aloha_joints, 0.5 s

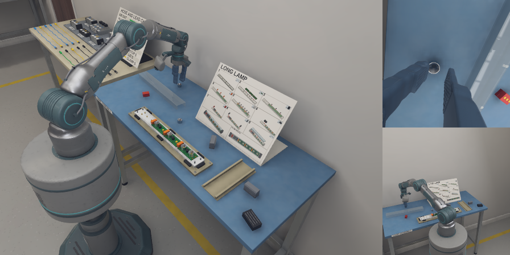R joints -15 63 53 2 70 -72, 715 185 45, -12 0 -99, -99 7 12, 32. Torso joints 200. Base. Camera -176 -889 853, 53 56 -64, 73 -68 1
[-0.253, 1.101, 0.924, 0.033, 1.230, -1.262, 0.36, 0.200, 0.000, 0.000, 0.000]

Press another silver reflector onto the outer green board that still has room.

[-0.257, 1.141, 0.863, 0.033, 1.244, -1.262, 0.36, 0.200, 0.000, 0.000, 0.000]
